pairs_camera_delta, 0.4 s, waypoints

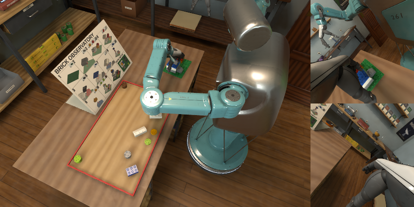R 283 -575 1203, -1 55 83, -82 -48 31, 96, tips 15 -12 123, 21 106 124, 4 106 125. L 106 -215 1088, -1 55 84, -62 65 -44, 54, tips 15 0 125, 15 -93 126, 6 -44 74. Base. Camera 888, 1 -55 -83

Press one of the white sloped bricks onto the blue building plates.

R: position x=+0 y=+0 z=+0 rotation rx=+0.1 ry=+0.0 rz=+0.0 | L: position x=-35 y=+83 z=-55 rotation rx=-0.6 ry=+9.7 rz=+14.8 grip=-10 thumb thumb_x=+0 thumb_y=-10 thumb_z=+0 index index_x=+0 index_y=+9 index_z=+0 middle middle_x=+0 middle_y=+1 middle_z=-1
